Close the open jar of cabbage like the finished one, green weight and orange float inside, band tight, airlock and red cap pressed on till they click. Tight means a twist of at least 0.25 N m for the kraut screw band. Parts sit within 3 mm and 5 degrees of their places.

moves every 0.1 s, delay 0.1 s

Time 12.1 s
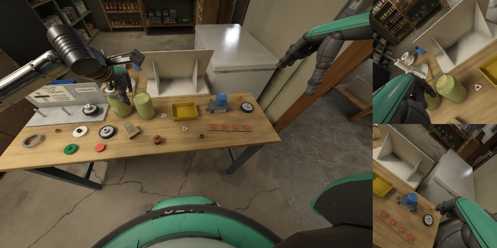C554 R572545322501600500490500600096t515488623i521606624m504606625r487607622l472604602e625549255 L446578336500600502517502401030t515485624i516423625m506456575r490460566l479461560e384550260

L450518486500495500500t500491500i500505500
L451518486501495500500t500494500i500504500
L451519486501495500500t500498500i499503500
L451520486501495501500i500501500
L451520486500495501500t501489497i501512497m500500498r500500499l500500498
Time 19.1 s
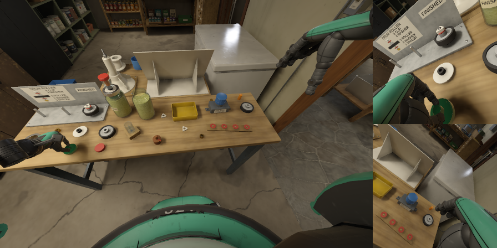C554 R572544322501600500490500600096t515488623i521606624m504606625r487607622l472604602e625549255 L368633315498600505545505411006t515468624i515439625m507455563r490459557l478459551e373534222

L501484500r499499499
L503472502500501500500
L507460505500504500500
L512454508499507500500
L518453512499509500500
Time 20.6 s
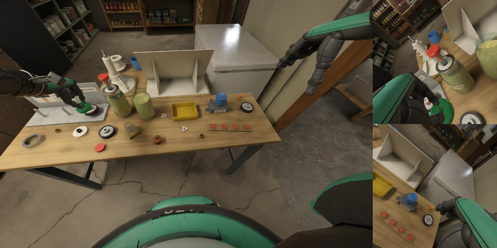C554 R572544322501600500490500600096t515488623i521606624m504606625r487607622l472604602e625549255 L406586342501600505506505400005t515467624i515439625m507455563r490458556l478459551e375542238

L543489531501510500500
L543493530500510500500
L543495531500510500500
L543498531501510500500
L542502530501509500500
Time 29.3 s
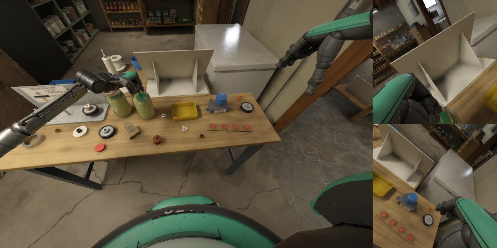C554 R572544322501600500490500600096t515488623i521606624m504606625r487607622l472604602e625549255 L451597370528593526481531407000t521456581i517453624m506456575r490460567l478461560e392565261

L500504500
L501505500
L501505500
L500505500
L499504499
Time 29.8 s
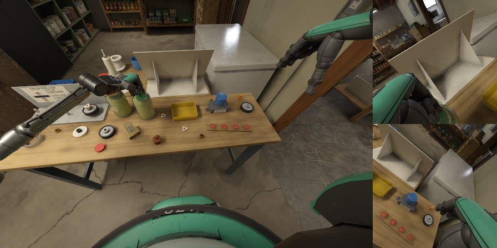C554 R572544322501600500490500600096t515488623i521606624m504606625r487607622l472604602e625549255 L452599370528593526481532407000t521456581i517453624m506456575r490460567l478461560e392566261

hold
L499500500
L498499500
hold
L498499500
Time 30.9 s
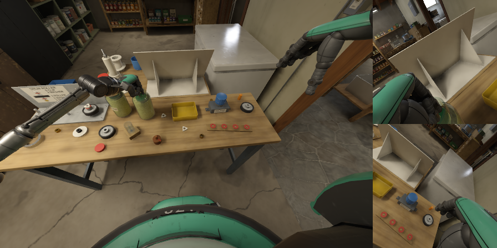C554 R572544322501600500490500600096t515488623i521606624m504606625r487607622l472604602e625549255 L451600370528593526481531407000t521456581i517453624m506456575r490460567l478461560e392566261

L501494499
L500493500
L500494500
L500494500
L500494500
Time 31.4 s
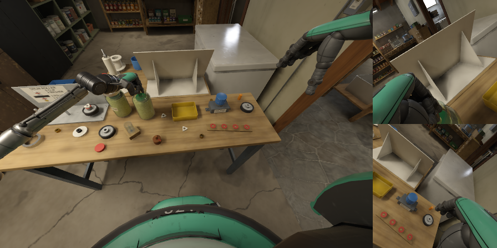C554 R572544322501600500490500600096t515488623i521606624m504606625r487607622l472604602e625549255 L451597370528593526481531407000t521456581i517453624m506456575r490460567l478461560e392565261

L500494500
L500495500
hold
hold
hold
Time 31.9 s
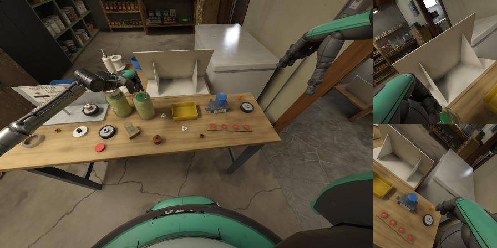C554 R572544322501600500490500600096t515488623i521606624m504606625r487607622l472604602e625549255 L451595370528593526481532407000t521456581i517453624m506456575r490460567l478461560e391564261

hold
L500492500
L500485500
L500488500
hold
hold
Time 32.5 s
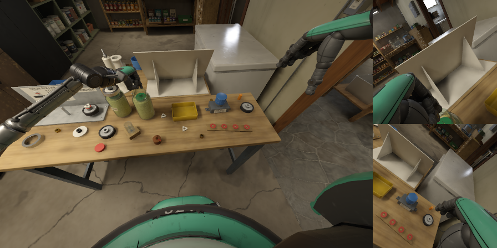C554 R572544322501600500490500600096t515488623i521606624m504606625r487607622l472604602e625549255 L451591370528593526481531407000t521456581i517453624m506456575r490460567l478461560e391563262

hold
Lt500499502i499496501
Lt499501515i498482504m499500511
Lt497517537i499463505m499490532
Lt495546541i503452501m499461547l501500500
Lt495551526i505461498m500441537
Li504474496m501455518
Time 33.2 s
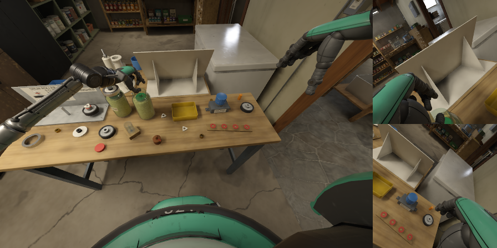C554 R572544322501600500490500600096t515488623i521606624m504606625r487607622l472604602e625549255 L451591370528593526481531407063t516493625i519409628m505423623r490460567l478461560e391563262

Lt499518498i505486496m501471502
Lt500508499
Lt500504499
hold
hold
hold
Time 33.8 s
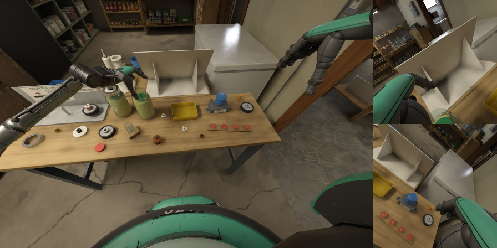C554 R572544322501600500490500600096t515488623i521606624m504606625r487607622l472604602e625549255 L451591370528593526481531407096t515512623i524399626m506394625r490460567l478461560e391563262

L498490499t500490501i500502499m500506500e497493501
L496478498500499500500t500484501i500508499m500511500
L489468495499497501500t500484501i500509500m500512500
L481463492497495502500t500486500i500511499m500512500
L470465489496494502500t500486500i500513500m500512500
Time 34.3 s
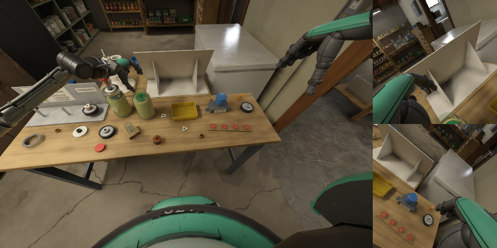C554 R572545322501600500490500600096t515488623i521606624m504606625r487607622l472604602e625549255 L446579368525594525484529406072t515494624i524408625m506407625r490460567l478461560e388558261

L462471486496494502500t500486500i500512500m500512500
L456479483496493502500t500487500i500513500m500512500
L453487482495493502500t500490500i500512500m500512500
L451495482495493502500i500511500m500512500
L452500482496493502500t500499500i500505500m500505500
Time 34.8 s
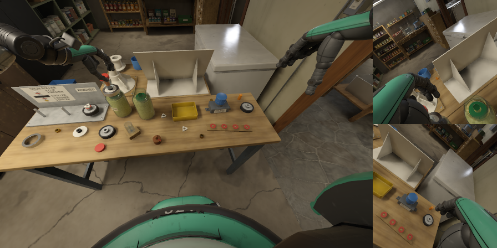C554 R572545322501600500490500600096t515488623i521606624m504606625r487607622l472604602e625549255 L422569360519596520496521402034t515477624i524429625m506426625r490460567l478461560e379549250

L452506482496493503500t500499500i500503500m500505500
L453510483495493503500t500499500m500501500r500500499
L454515483495493502500t500493499i500504499m500504499r500499498l501499498
L455519483496493502500t499500500i500501500m500501500r500499500l501500500
L457524484496493503500t500495499i500503499m500503499r500500499l501500500
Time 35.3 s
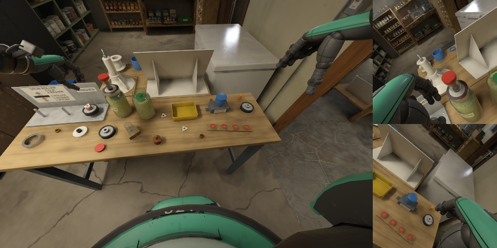C554 R572545322501600500490500600096t515488623i521606624m504606625r487607622l472604602e625549255 L399575351513598515507514401026t515473624i524433625m506431625r490460565l479461559e375543239

L459528485496493503500t500502501i500498501m500500501r500500501l500500501
L462532486495493502500
L466536487495493502500
L469540489496493503500
L472543490496493503500
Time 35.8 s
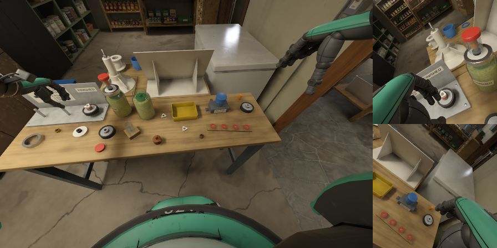C554 R572545322501600500490500600096t515488623i521606624m504606625r487607622l472604602e625549255 L376595343506599508521506402028t515475625i524431626m506431626r490460566l479461560e374539230

L477545492496493503500
L483547494496493503500
L488548496496493502500e503514510
L492546497497494502500
L495536499498496502500
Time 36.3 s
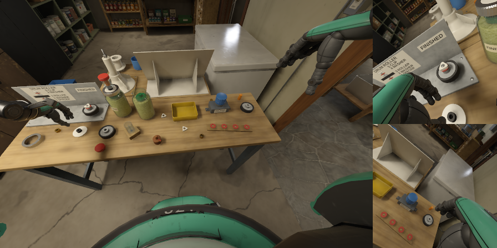C554 R572544322501600500490500600096t515488623i521606624m504606625r487607622l472604602e625549255 L367620339502600501533500405028t515475625i524431626m506431626r490460566l479461560e375546234

L498527499499497501500
L500514499
L501504500500500501500
hold
hold
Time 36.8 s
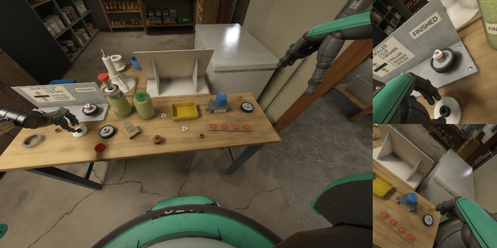C554 R572544322501600500490500600096t515488623i521606624m504606625r487607622l472604602e625549255 L366628339501600500535500406028t515475625i524431626m506431626r490460566l479461560e376550236

hold
L499501500
L499504501
L500505501
L500505501
L500505500
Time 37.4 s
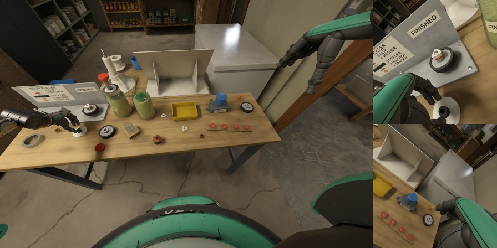C554 R572544322501600500490500600096t515488623i521606624m504606625r487607622l472604602e625549255 L366629339501600500535500406028t515475625i524431626m506431626r490460566l479461560e377551237

L500505500
L500505500
L500506499
L500506499
L500505500
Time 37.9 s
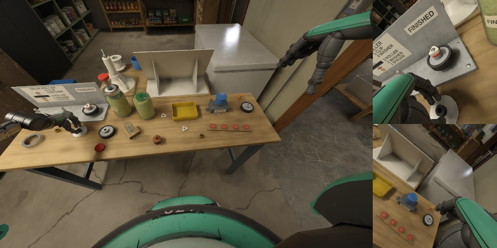C554 R572544322501600500490500600096t515488623i521606624m504606625r487607622l472604602e625549255 L366633339500600500535500406028t515475625i524431626m506431626r490460566l479461560e377552237

L500505500
L500505500
L500505500
L500505500
L500500500
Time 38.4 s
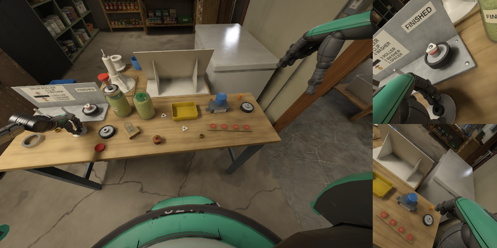C554 R572544322501600500490500600096t515488623i521606624m504606625r487607622l472604602e625549256 L366635340501600500535500406029t515475625i524431626m506431626r490460566l479461560e378554238

hold
hold
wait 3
Lt500498500i500502500m500502500
Lt500494500i500506500m500506500
Lt500494500
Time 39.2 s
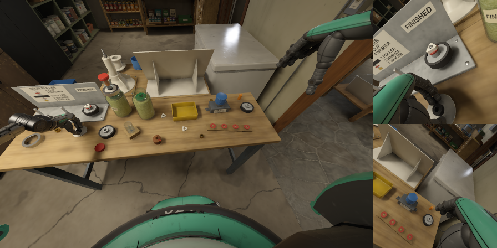C554 R572544322501600500490500600096t515488623i521606624m504606625r487607622l472604602e625549255 L366635340501600500535500406025t515473625i524433626m506434626r490460566l479461560e378554238

Lt500494500i500507500m500506500
Lt500494500i500507500m500501500
Lt500494499i500502499
Lt500493498i499503499m500504499r500500499
Lt501488496i499506498m500508497r500500497l500500498
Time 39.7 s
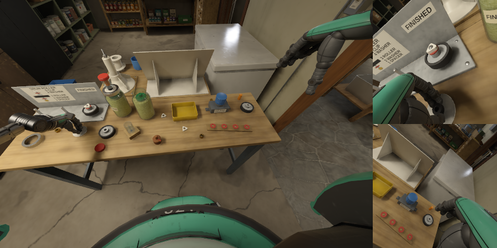C554 R572544322501600500490500600096t515488623i521606624m504606625r487607622l472604602e625549255 L366635340501600500535500406016t515468625i524438626m506437626r490460566l479461560e378554238

Lt502488496i499508498l501500497
Lt502487496i499508498m500508497r500500497
Lr500500497l501499497
Lr500500497
Lt501486496r500500497l500500498
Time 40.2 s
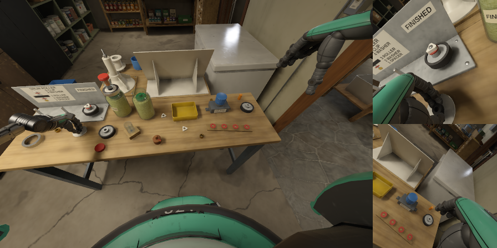C554 R572544322501600500490500600096t515488623i521606624m504606625r487607622l472604602e625549255 L366635340501600500535500406014t515468625i524440626m506438626r490460561l479460555e378554238

Lr500500497l500500498
hold
Lr500499497l500499498
hold
hold
L500491500t502486496r500499499l500499499
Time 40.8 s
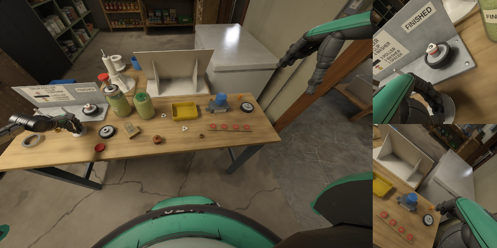C554 R572544322501600500490500600096t515488623i521606624m504606625r487607622l472604602e625549255 L366635340501600500535500406014t515468625i524440626m506438626r490459557l478459552e378554238

L502480500
L505467502500502500500
L509459504500504500500r500499499l500500499
L515455506500505501500
L520454507500506501500
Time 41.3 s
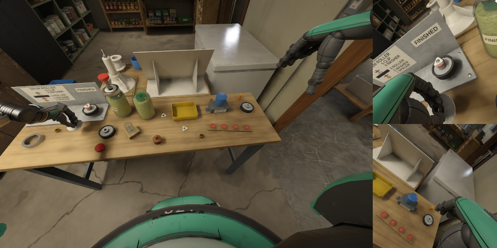C554 R572544322501600500490500600096t515488623i521606624m504606625r487607622l472604602e625549255 L370617341500600500530500405014t515468625i524440626m506438626r490458556l478458551e375547235

L524455509499507501500r499499500
L526457510499507501500
L528459511500507501500
L530460512500508501500
L533462512500507501500
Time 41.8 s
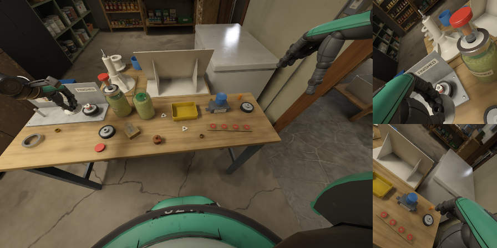C554 R572544322501600500490500600096t515488623i521606624m504606625r487607622l472604602e625549255 L384594347497600500517501401014t515468625i524440626m506438626r489457556l478458551e376545238

L534464513500507501500
L535466514500507501500
L536467514500507502500e508502526
L538469514500507502500e510500529
L539471515500507501500
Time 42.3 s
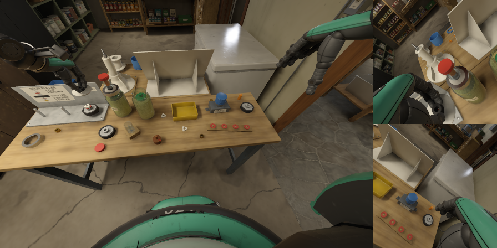C554 R572544322501600500490500600096t515488623i521606624m504606625r487607622l472604602e626549255 L404575354494600501504501400014t515468625i524440626m506438626r489457556l478458551e379546251

L541474516500507501500
L542477516500507501500
L545482517500507501500
L546488518500507501500
L546499517500507501500
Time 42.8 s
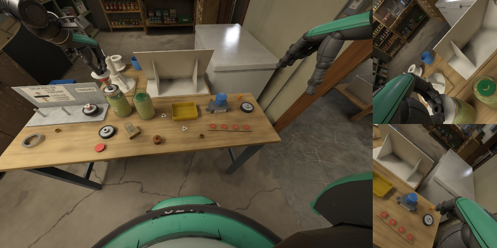C554 R572544322501600500490500600096t515488623i521606624m504606625r487607622l472604602e625549255 L425565362492600501492501400014t515468625i524440626m506438626r489457556l478458551e387547265

L544510516500507501500
L538524514500507501500e518507517
L529535511500507502500e513510510
L519542507501506501500t503485495i499508497m499508497
L511543504501506501500t502486496i499507498m500507497
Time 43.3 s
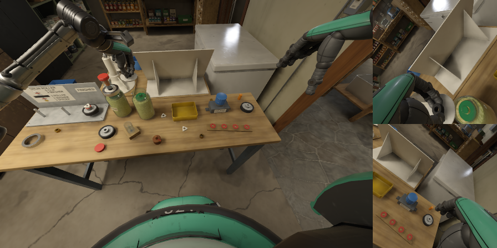C554 R572544322501600500490500600096t515488623i521606624m504606625r487607622l472604602e625549255 L446578370489599502478500402014t516468625i524440626m506439626r489457556l478458551e399552277

L505536502t502485495i498507497m500508497
L502525500500502500500t502486496m500507497
L501513500
Li499507498
hold
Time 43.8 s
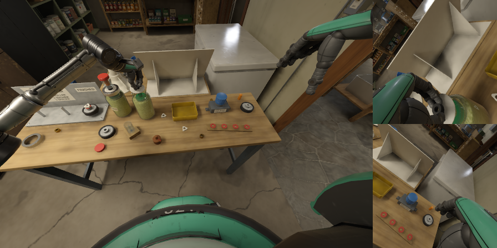C554 R572544322501600500490500600096t515488623i521606624m504606625r487607622l472604602e625549255 L447590370489599503474500403014t516468625i523440625m506439626r489457556l478458551e399557276

hold
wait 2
L500499499
hold
L500499500t500486496
hold
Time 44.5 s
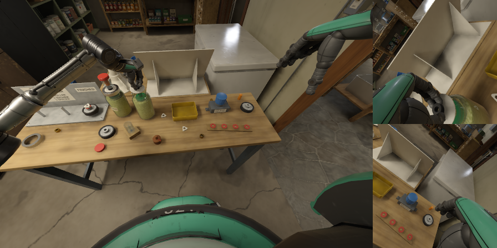C554 R572544322501600500490500600096t515488623i521606624m504606625r487607622l472604602e625549255 L447590370489599503474500403014t516468625i524440626m506439626r489457556l478458551e399557276

L500499500
hold
L500501500
L500503499
L500505499
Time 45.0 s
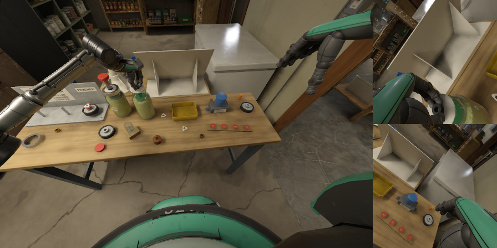C554 R572544322501600500490500600096t515488623i521606624m504606625r487607622l472604602e625549255 L447590370489599503474500403014t515468625i524440626m506439626r489457556l478458551e399557276

L500505500
L501505500
L501504499
L501502499
L501501499
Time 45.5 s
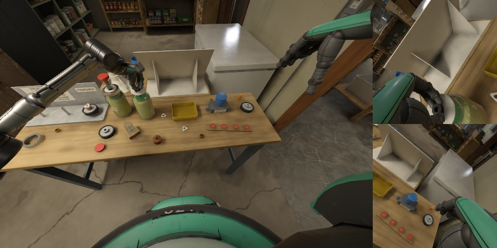C554 R572544322501600500490500600096t515488623i521606624m504606625r487607622l472604602e625549255 L448593370489599503474500403014t515468625i524440626m506439626r489457556l478458551e399558275

L502501499
hold
L501500500500500499500
L500500500500500498500
L499501500499500497500
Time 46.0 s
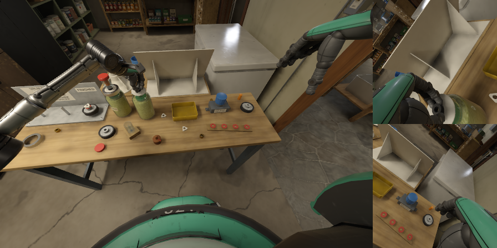C554 R572544322501600500490500600096t515488623i521606624m504606625r487607622l472604602e625549255 L448593370490599503474500403014t515468625i524440626m506439626r489457556l478458551e399558275

L498501500499500496500
L497501501499500495500
L497501501499500495500
L497501501499500496500
L498501500499500496500t502489497i499505499m500505498
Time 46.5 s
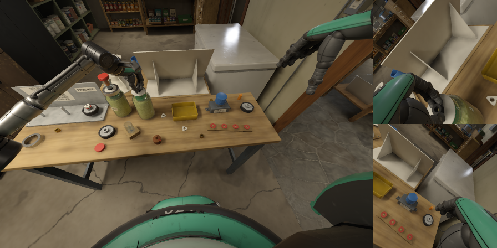C554 R572544322501600500490500600096t515488623i521606624m504606625r487607622l472604602e625549255 L447594370498600501474500403014t515468625i524440626m506439626r489457556l478458551e399559274

Lt501496499i500502499m500502499
Lt500501500i500499500m500499500
Lt500501500i500499500m500499500
Lt500502500i500498500m500498500
Lt500502500i500498500m500498500
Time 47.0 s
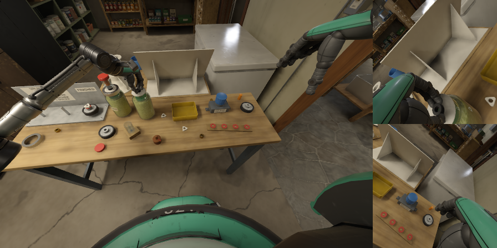C554 R572544322501600500490500600096t515488623i521606624m504606625r487607622l472604602e625549255 L447594370501600500474500403018t516470625i524438626m506437626r489457556l478458551e399559274

Lt500505500i500494500m500495500r500501501l500501501
Lt500504500m500496500r500500503
Lt500502500r500502506l501502505
L500500500r500501503l501501504
Lm500500499r501503504
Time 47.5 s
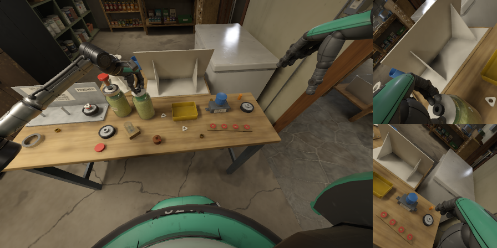C554 R572544322501600500490500600096t515488623i521606624m504606625r487607622l472604602e625549255 L447594370500600500474500403027t515474625i524432626m506432626r490459561l478461555e399559274

Lr501502504l501501503
Li499501500
Lr500500502l501501503
Lr499499501
L500498500t500501499i500498499m500498500r499499501
L500490500t500507499i500492499m500493500l500499501
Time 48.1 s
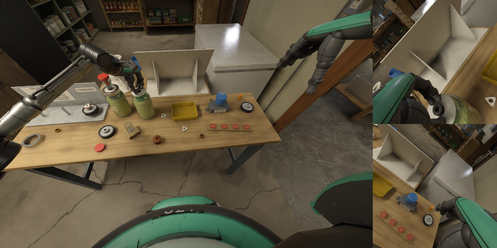C554 R572544322501600500490500600096t515488623i521606624m504606625r487607622l472604602e625549255 L447594370500600500474500403026t515474625i523433626m506432625r490460565l479462559e399559274

L499479499t500513500i500487500m500488501r500500501
L496467498500498500500t500517500i500483500m500484500
L492459497500496500500t500518500i500483500m500483500e495482503
L484456494500493500500t500517500i500483500m500483500
L474459491499490500500
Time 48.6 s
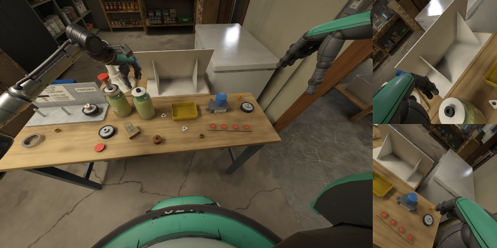C554 R572544322501600500490500600096t515488623i521606624m504606625r487607622l472604602e625549255 L445579369500600501478501402067t515494625i523412625m507412625r490460566l479461559e396552274

L465468487499489500500
L458477485500489500500
L453487484500490500500
L451494483500490500500
L451500483499489500500
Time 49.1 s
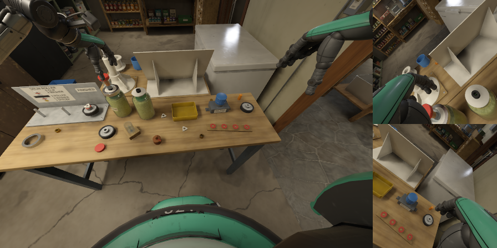C554 R572545322501600500490500600096t515488623i521606624m504606625r487607622l472604602e625549255 L423566362501600500498500400084t515503625i523404626m507404626r490460566l479461559e386548264

L452505483499489500500
L452509484500489500500e483492470
L452512484500490500500
L452514483500490500500
L453516483500489501500
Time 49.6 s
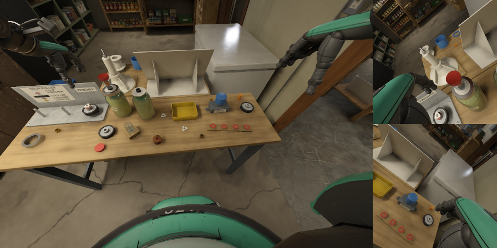C554 R572544322501600500490500600096t515488623i521606624m504606625r487607622l472604602e625549255 L396570353501600500518500402084t515503625i523404626m507404626r490460566l479461559e378544248

L454518484500489501500
L455519485500489500500
L455520485500489500500
L456521484500489500500
L456522484500489500500
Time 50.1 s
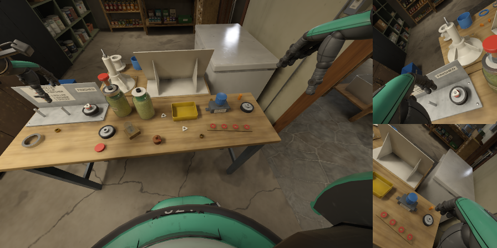C554 R572544322501600500490500600096t515488623i521606624m504606625r487607622l472604602e625549255 L371581345501600500538500408084t515503625i523404626m507404626r490460566l479461559e375540236

L456524485500490501500
L457525485500490501500
L458526485500489500500
L459527486500489500500
L460529486500489500500
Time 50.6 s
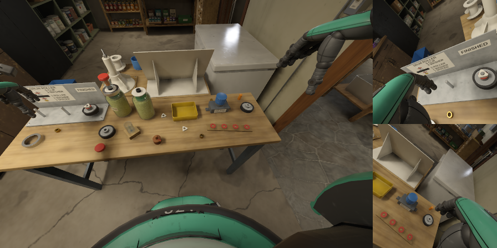C554 R572544322501600500490500600096t515488623i521606624m504606625r487607622l472604602e625549255 L348594337501600500556500417084t515503625i523404626m507404626r490460566l479461559e374540232

L460530487500489501500
L461531487500489501500
L462533487500490501500
L464535487500490500500
L469536489500490500500
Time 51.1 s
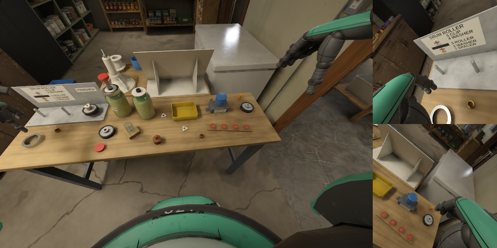C554 R572544322501600500490500600096t515488623i521606624m504606625r487607622l472604602e625549255 L328610330501600500570500429084t515503625i523404626m507404626r490460566l479461559e375544234

L474536491500490501500
L483531494500493501500e506514516
L491524497
L496512499
L500504500
